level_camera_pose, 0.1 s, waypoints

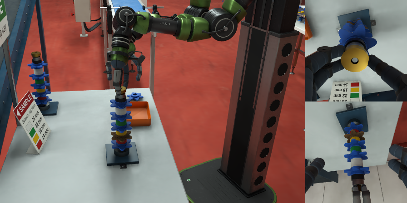R -98 544 1248, 3 82 -57, 100 -1 3, 94, tips 0 -56 146, 12 55 147, -12 55 147. L -99 521 1093, 0 100 0, -15 0 -99, 28, tips 0 23 144, 12 -23 146, -12 -22 146. Base. Camera 809, 1 46 89, 100 -3 0
R476636562503582443600499503094t500500500i500500500m500500500 L475630523500600500485500401028t500500500i500500500m500500500 B500500500

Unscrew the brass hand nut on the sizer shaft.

R476636562502582443600499503094 L475630523500600500499500400014t500470485i500526490m500525490
